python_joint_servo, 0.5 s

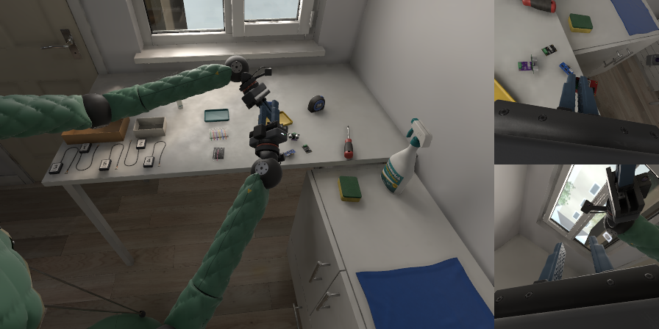R joints 16 2 -9 105 -93 26 -115, 855 -59 263, 72 58 39, -22 72 -66, 38. L joints 54 21 -48 74 -93 69 -38, 949 -7 147, 8 -76 -64, -95 -26 18, 6. Torso joints 782. Camera 310 -466 746, 50 45 -74, 68 -74 1
right.servo_j([0.274, 0.043, -0.155, 1.832, -1.620, 0.457, -2.002])
right.gripper.move(0.038)
left.servo_j([0.947, 0.368, -0.832, 1.287, -1.617, 1.208, -0.662])
left.gripper.move(0.006)
torso.move(0.782)

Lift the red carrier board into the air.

left.servo_j([0.923, 0.331, -0.671, 1.268, -1.315, 1.287, -0.753])
left.gripper.move(0.000)
